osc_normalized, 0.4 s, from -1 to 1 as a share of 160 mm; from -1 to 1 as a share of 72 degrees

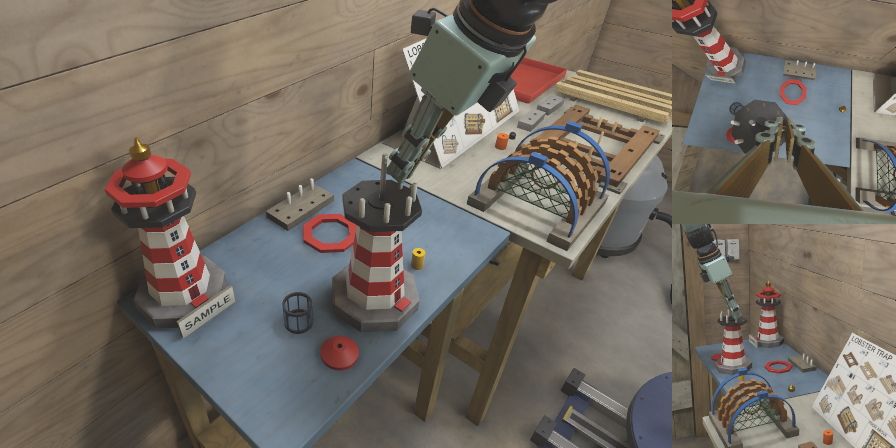R 715 535 265, 39 1 -92, 1 -100 0, 6. Camera 375 1061 664, 52 -57 -64, -74 -67 0

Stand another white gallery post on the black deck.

[0.000, 0.000, 0.000, -0.001, -0.002, 0.000, 0.75]
